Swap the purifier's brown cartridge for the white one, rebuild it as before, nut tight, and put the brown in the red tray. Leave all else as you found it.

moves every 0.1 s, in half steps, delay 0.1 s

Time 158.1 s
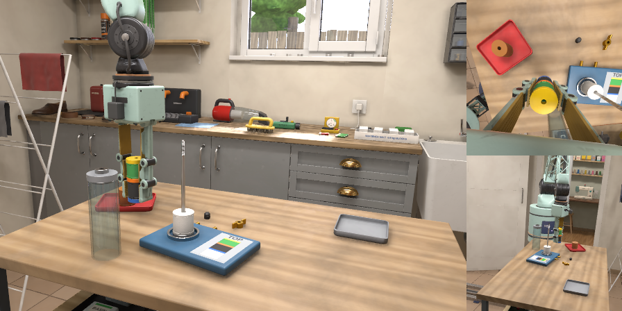C512 R446564466500600500580500440045e406368466

R531416460500522500500
R534418461498522500500
R539420460498522501500
R543422461498522501500
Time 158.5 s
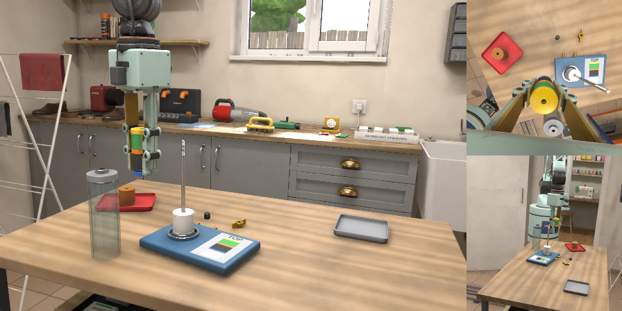C512 R453544457500600501569500427045e391357459

R551424461498522500500
R554430464498520500500
R560436467498518500500
R561446472498516500500
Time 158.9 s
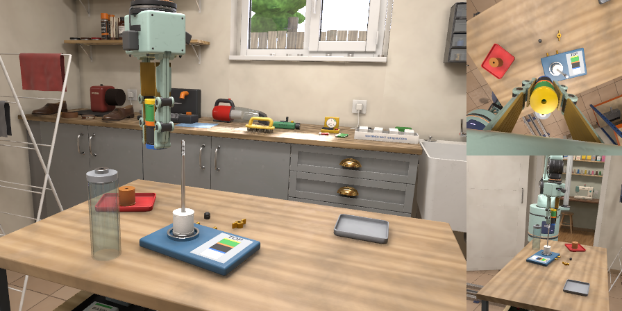C512 R463528449500600500556501417045e387354456

R554466481498512500500
R547488487499508498500
R531508493499506498500
R516518496
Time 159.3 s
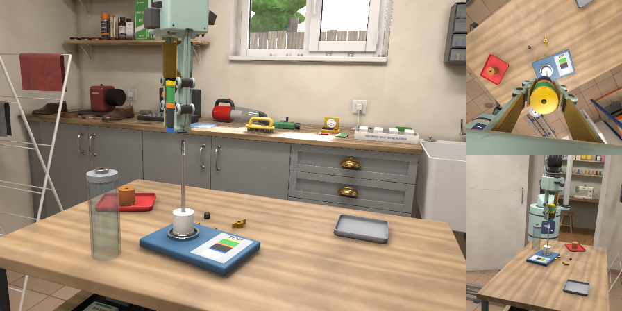C512 R474522445499600500549500413045e390356454

R506514500
R502504500500500498500
hold
hold
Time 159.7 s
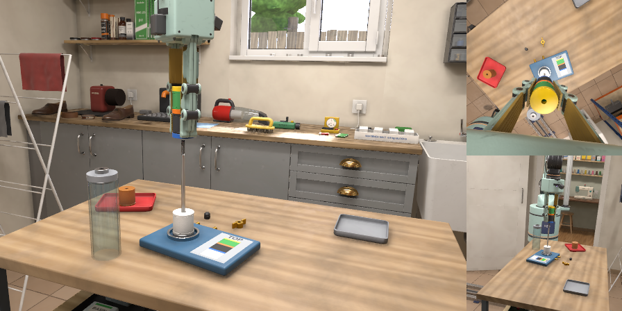C512 R475524445500600500548500412045e391357454

R498506500
R499514498
R499518498
R500518500
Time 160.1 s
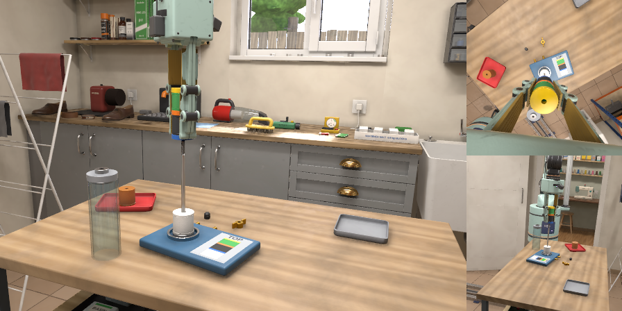C512 R475525445500600500548500412045e392358454

R500520500
R500524500
R500528500
R498530500
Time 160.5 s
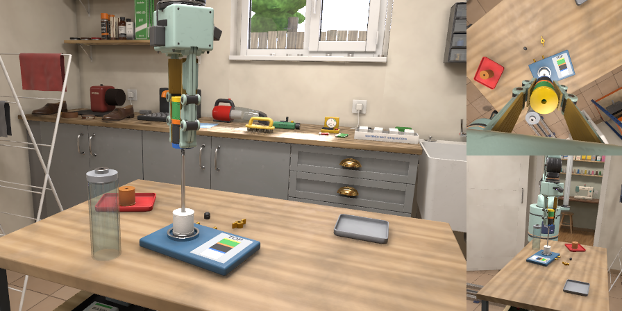C512 R475531445500600500548500412045e396360454

R498532500
R500530500
R500522500
R500514500
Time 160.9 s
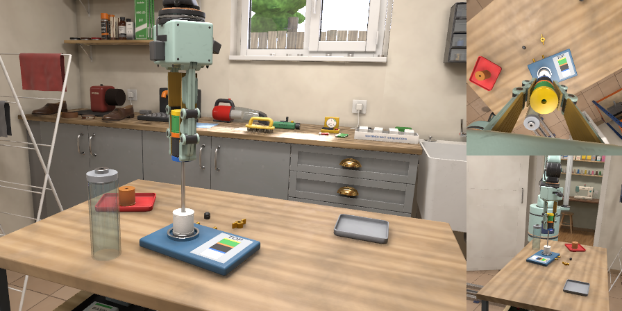C512 R475537445500600500548500412045e399363453

R500510500
R500512500
R500514500
R500514500
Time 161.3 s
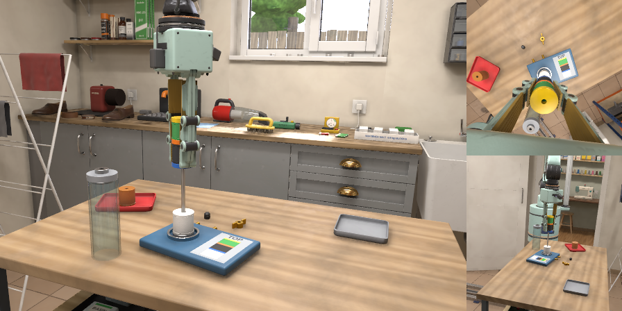C512 R475540445500600500548500412045e401364453

R500520500
R500526500
R502530500
R500528500
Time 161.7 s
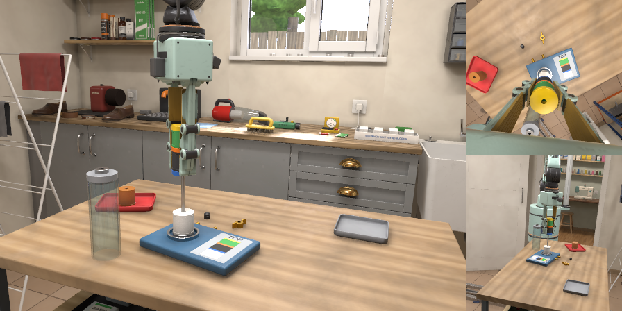C512 R475545445500600500548500412045e404367453

R500522500
R500518500
R500516500
R500520500
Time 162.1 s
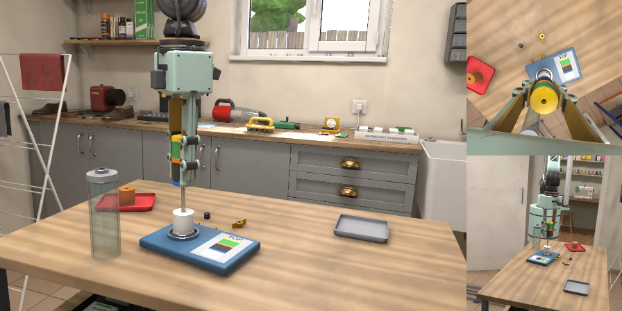C512 R475550445500600500548500412045e407369452

R500536500
R500552500
R500554500
R500540500
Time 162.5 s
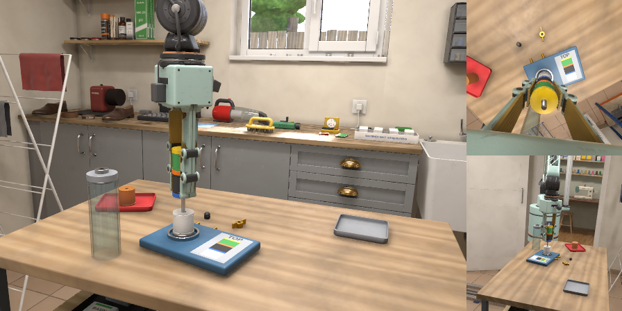C512 R475559445499600500548500412045e413376452

R498526500
R500520500
R500512500
hold
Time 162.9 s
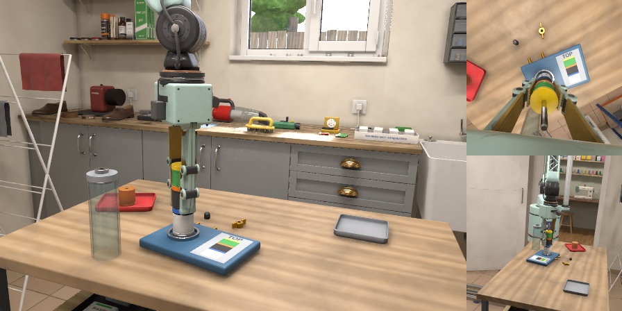C512 R475564445500600500548500412045e416378451

hold
R500502500500500500514
hold
hold
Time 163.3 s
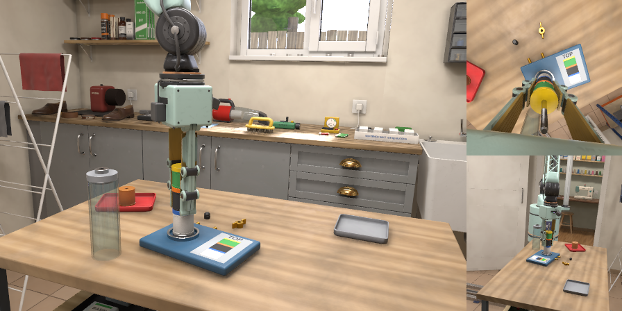C512 R475565445500600500548500412045e416378451

hold
hold
hold
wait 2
R488488497500500500528
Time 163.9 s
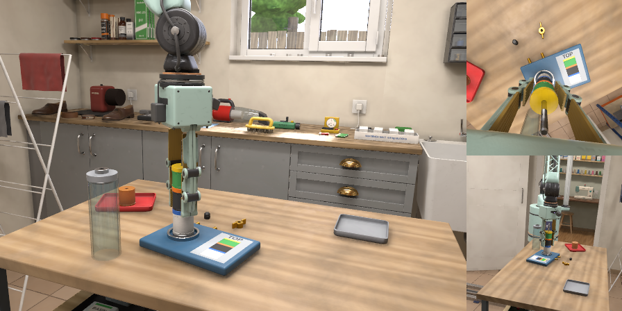C512 R475565445500600500548500412060e416379451

R475472492
R462448486
R459430484
R456418485
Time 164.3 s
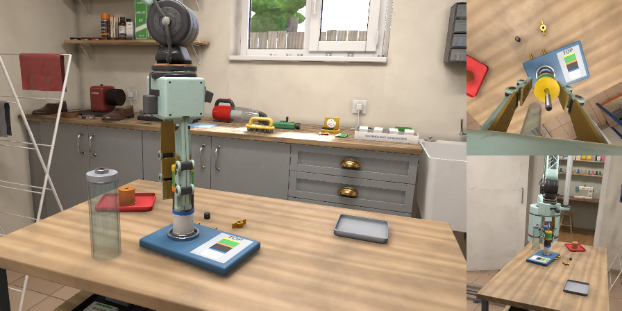C512 R470558442501600500548500412082e407370450

R454412485
R453414482
R448418479
R438434476
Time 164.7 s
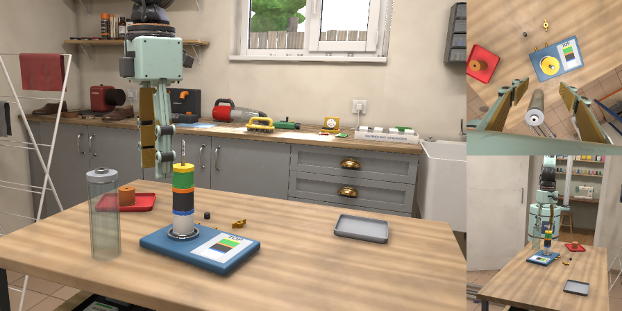C512 R460539439502600500548499412088e389356449

R428454474
R424486473
R428514474
R444526478
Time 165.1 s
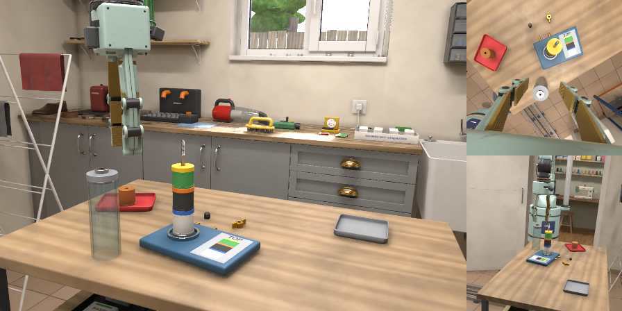C512 R445532433502600500548499412088e378350447

R465524485
R483514494
hold
hold
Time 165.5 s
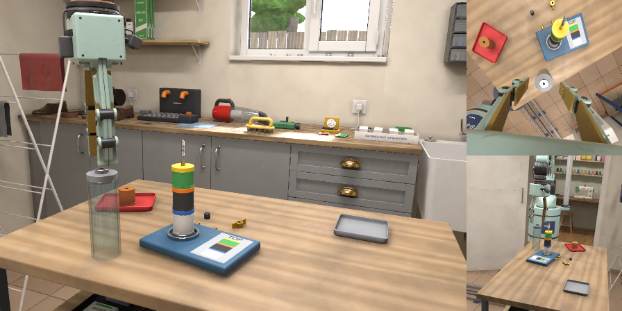C512 R438536431501600500548500412088e378350445

hold
hold
R498518500
R498538500
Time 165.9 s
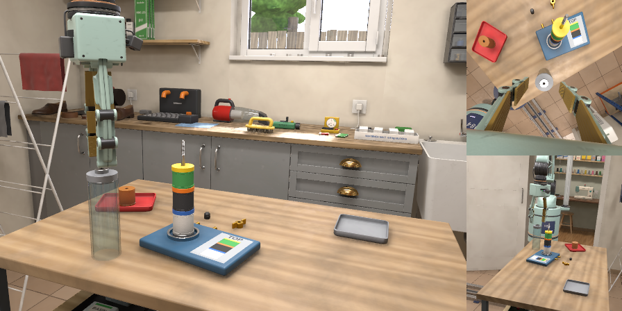C512 R438536431500600500548500412088e380351445

R500558500
R500560500
R500548500
R500530500500500500466
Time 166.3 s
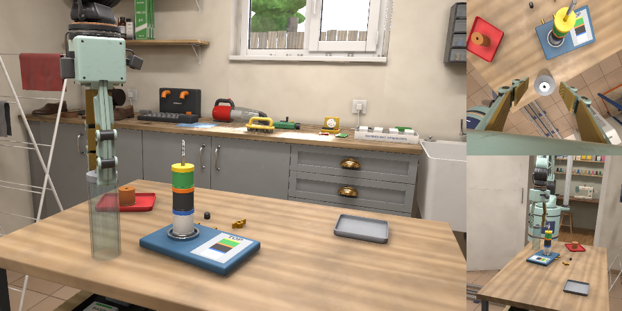C512 R438547431500600500548500412088e388356443

R500512502
hold
hold
R498500500
